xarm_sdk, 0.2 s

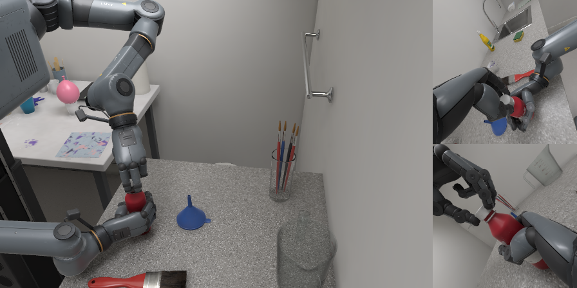R 407 -31 76, -3 100 -4, 100 3 0, 1, tips 17 35 120, 25 58 122, 6 47 120, -13 52 119. L 405 -76 164, -2 0 -100, -54 84 1, 21, tips 17 -26 123, 25 -62 124, 6 -64 124, -14 -43 56. Camera 731 -657 711, -16 81 -57, 98 17 -3
right.set_servo_cartesian([406.6, -30.6, 76.2, -179.4, -87.6, 90.9])
right.set_gripper_position(8)
right.move_thumb(16.7, 35.1, 120.5)
right.move_index(24.5, 57.5, 122.2)
right.move_middle(5.6, 47.4, 119.9)
right.move_ring(-13.1, 52.3, 118.9)
left.set_servo_cartesian([404.7, -75.5, 163.8, 179.4, -0.8, -147.0])
left.set_gripper_position(186)
left.move_thumb(17.4, -25.7, 123.4)
left.move_index(24.9, -62.1, 124.4)
left.move_middle(5.6, -64.2, 124.2)
left.move_ring(-13.6, -43.2, 56.3)

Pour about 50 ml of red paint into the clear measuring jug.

right.set_servo_cartesian([407.1, -31.7, 76.1, -176.7, -87.8, 88.2])
right.set_gripper_position(0)
right.move_thumb(18.7, 53.3, 115.3)
right.move_index(23.8, 48.4, 119.0)
right.move_middle(5.6, 45.6, 119.9)
right.move_ring(-13.1, 50.1, 118.8)
left.set_servo_cartesian([407.0, -76.1, 163.7, 179.3, -0.1, -125.5])
left.set_gripper_position(53)
left.move_thumb(21.5, -56.4, 112.5)
left.move_index(23.9, -48.1, 119.5)
left.move_middle(5.6, -49.0, 117.6)
left.move_ring(-13.5, -43.3, 56.3)
